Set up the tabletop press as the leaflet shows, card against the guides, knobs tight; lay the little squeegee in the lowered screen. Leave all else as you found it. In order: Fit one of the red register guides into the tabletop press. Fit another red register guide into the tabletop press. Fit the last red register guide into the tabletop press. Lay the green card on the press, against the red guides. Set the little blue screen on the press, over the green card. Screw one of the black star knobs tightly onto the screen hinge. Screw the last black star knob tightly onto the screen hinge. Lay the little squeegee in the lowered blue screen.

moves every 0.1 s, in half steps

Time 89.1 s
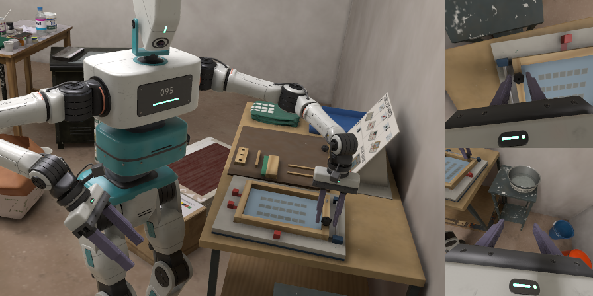C526 R463682474570571493491500400081e349628512 L596709559500600500401500513040e569636629

L500500500499394498500
L500500500499396498500
L500500500500396500500
L500500500500394500500
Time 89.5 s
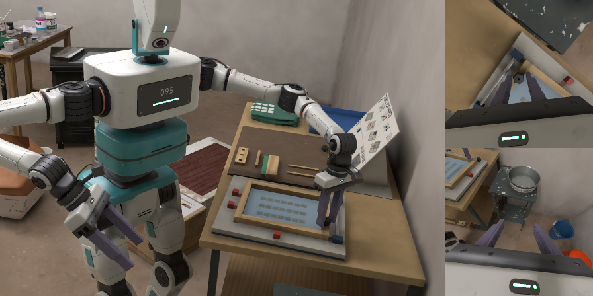C526 R463682474570571493491500400081e349628512 L596709559500600500422500437040e569636629

L500500500500394500500
L500500500500394500500
L501500502500394500500e501496502
L500500500500396500500
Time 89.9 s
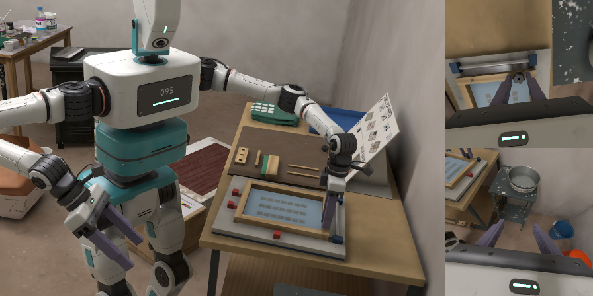C526 R463682474570571493491500400081e349628512 L596709559500600500492500400040e569637629

L500500500500396500500
L500500500500394500500
L500500500500394500500
L500500500500394500500
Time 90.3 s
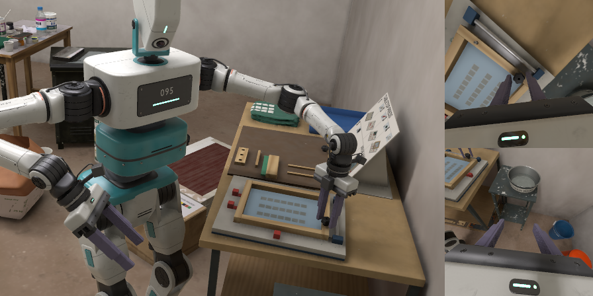C526 R464682474570571493491500400081e349628512 L596709559500600500566500425040e569637629

L500500500500394500500
L500500500500400500460
L500500500500428500500
L500500500500460500500
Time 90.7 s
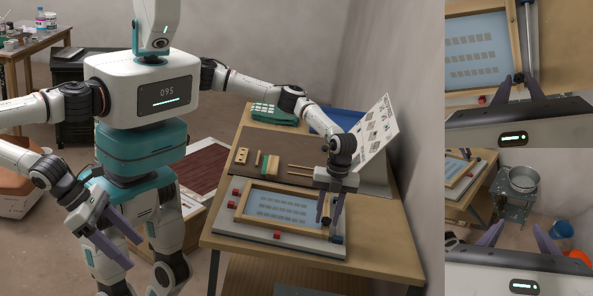C526 R463682474570571493491500400081e349628512 L596709559500600500599500485034e569638629

L500500500500482500500
hold
hold
hold
hold
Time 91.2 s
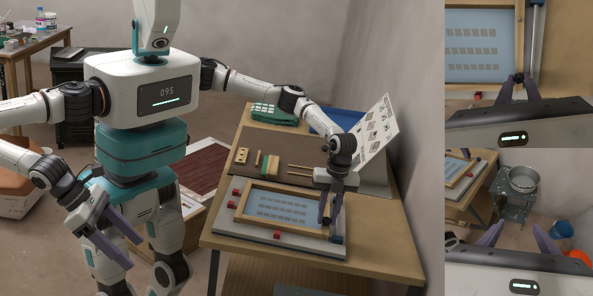C526 R463682474570571493491500400081e349628512 L596709559500600500600500493029e569638629

L500500500500526500500
L500500500500554500500
L500500500500578500500
L498500501500594500500
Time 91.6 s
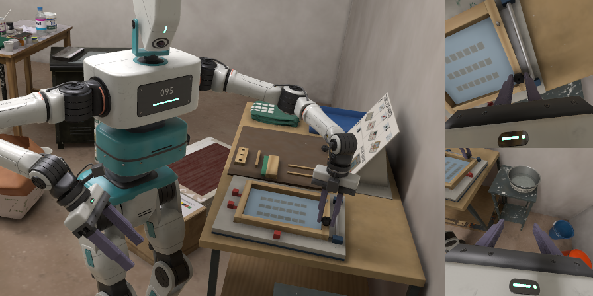C526 R463682474570571493491500400081e349628512 L596709559500600500586499450029e569638629

L498500501500600500500
L498500501500602500500
L498500501500604500500
L498500501500604500500
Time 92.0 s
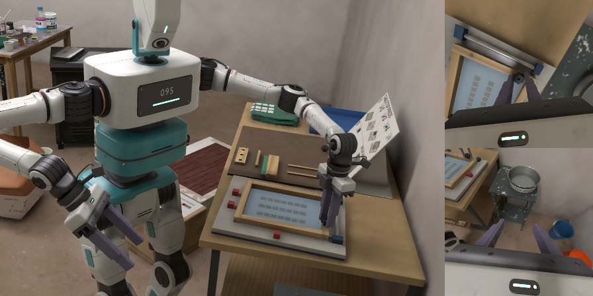C526 R464682474570571493491500400081e349628512 L596709559500600499526499403029e569637629

L498500501500604500500
L498500501500602500500
L498500501500602500500
L498500501500604500500
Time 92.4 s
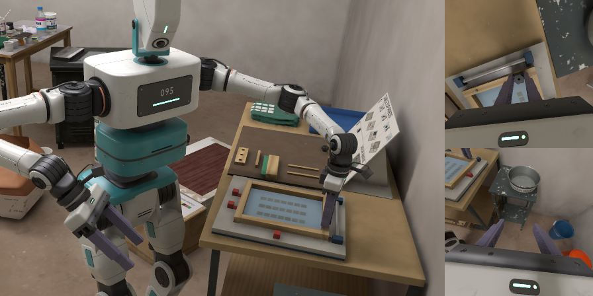C526 R464682474570571493491500400081e349628512 L596709559500600499450500413029e569637629

L498500501500604500500
L498500501500604500500
L498500501500604500500
L498502501500602500500
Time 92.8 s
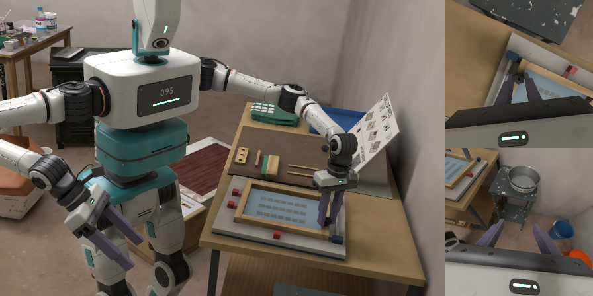C526 R464682474570571493491500400081e349628512 L596709559500600500403500475029e569637629

L498502501500602500500
L498502501500604500500e501488502
L499502503500604500500
L499502503500602500500
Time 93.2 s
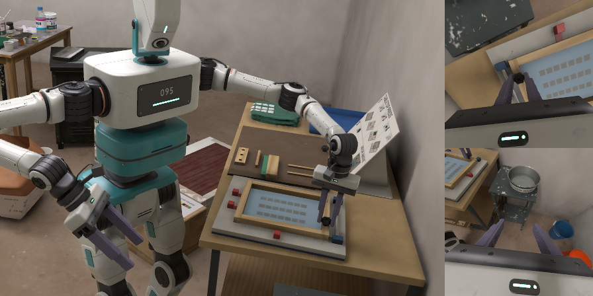C526 R463682474570571493491500400081e349628512 L596709559500600500414500550029e569635629

L499502503500602500500
L500502500500604500500
L500502500500604500500
L500502500500604500500
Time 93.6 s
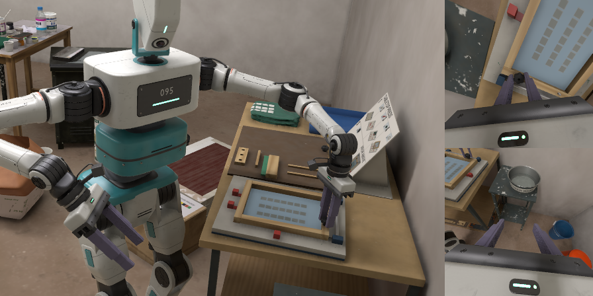C526 R463682474570571493491500400081e349628512 L596709559500600500475500597029e569635628

L500502500500602500500
L500502500500602500500
L500502500500604500500
L500502500500600500500
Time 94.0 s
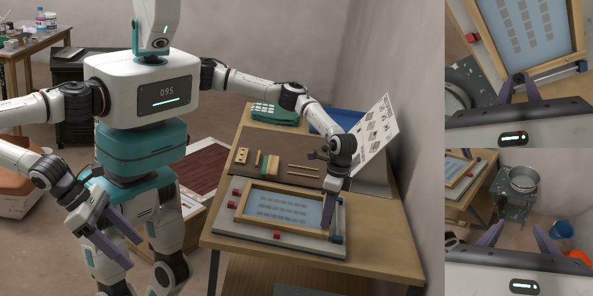C526 R463682474570571493491500400081e349628512 L596709559500600500550500586029e569635629

L500502500500584500500
L500502500500564500511
L500502500500536500500
L500502500500512500500
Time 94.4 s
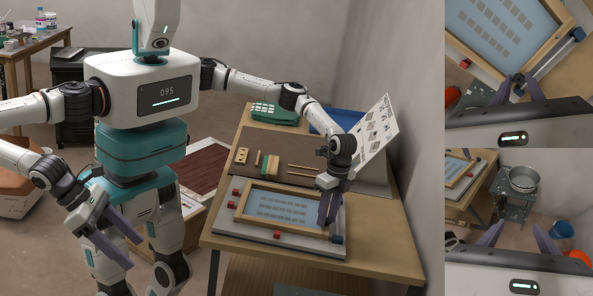C526 R463682474570571493491500400081e349628512 L596709559500600500580500560040e569635629

hold
L500498500500496500500
L500498500500474500500
L500500500500448500500
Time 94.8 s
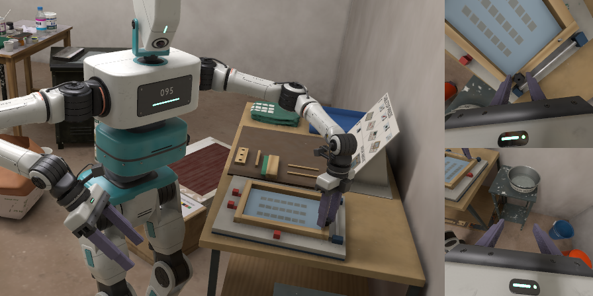C526 R463682474570571493491500400081e349628512 L596709559500600500571500570040e569635629

L500500500500422500500
L500500500500404500500
L500500500500396500500
L499500498500396500500
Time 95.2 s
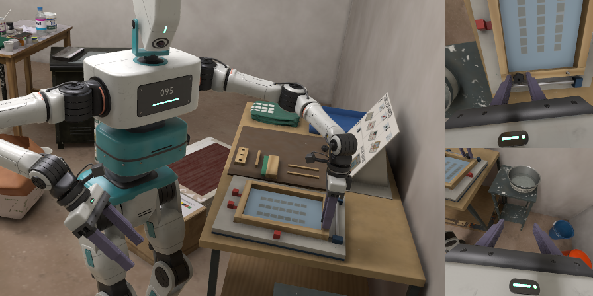C526 R463682474570571493491500400081e349628512 L596709559500600500506500600040e569635629

L499500498500396500500
L500500500500394500500
L501500502499394498500
L501500502499394498500
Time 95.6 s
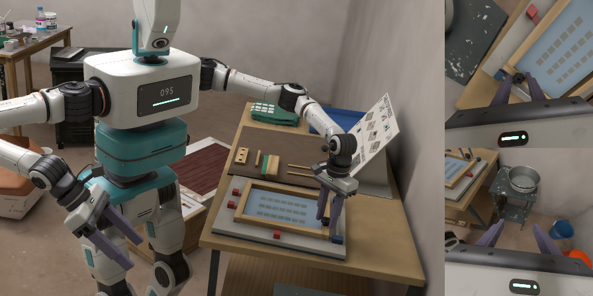C526 R463682474570571493491500400081e349628512 L596709559500600500433500574040e569636629

L500500500500394500500
L500500500500394500500
L500500500500396500500
L500500500500396500500e500496500
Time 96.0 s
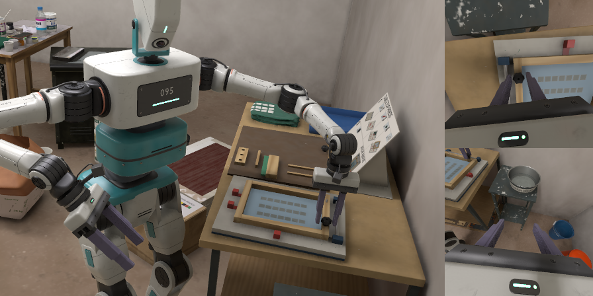C526 R463682474570571493491500400081e349628512 L596709559500600500400500503040e569636629

L500500500500394500500
L499500498500394500500
L500500500500394500500
L500500500499396498500
